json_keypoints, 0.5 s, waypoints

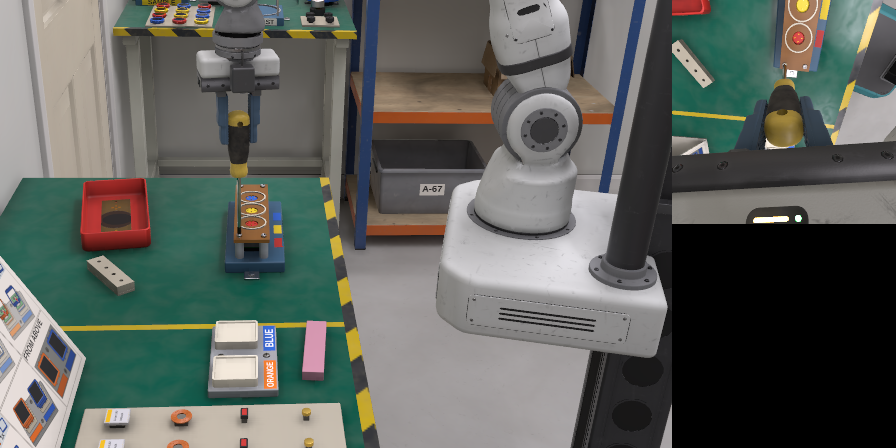R 483 84 228, 1 0 -100, -90 -44 -1, 31. Base. Camera 135 1241 691, 15 -88 -45, -98 -19 4
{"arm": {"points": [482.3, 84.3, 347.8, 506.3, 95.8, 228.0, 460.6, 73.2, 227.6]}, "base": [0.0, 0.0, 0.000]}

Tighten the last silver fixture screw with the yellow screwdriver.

{"arm": {"points": [485.0, 83.4, 344.6, 495.7, 79.4, 224.7, 476.9, 87.3, 224.5]}}
